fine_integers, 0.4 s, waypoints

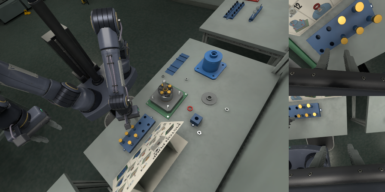R 302 -321 1202, 0 0 -100, 0 -100 0, 50. L 387 -63 931, 0 1 -100, -65 -76 0, 33. Base. Camera 733 -143 1649, -46 28 -84, 74 65 -19
30217,-32090,120205,-31405,-6,-15,5018,38692,-6294,93141,-29400,10883,63,3305,0,0,0

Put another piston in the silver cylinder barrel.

30186,-32074,120213,-31416,-8,-12,5018,38751,-9040,91566,-29502,10774,-8,3305,3,-8,1
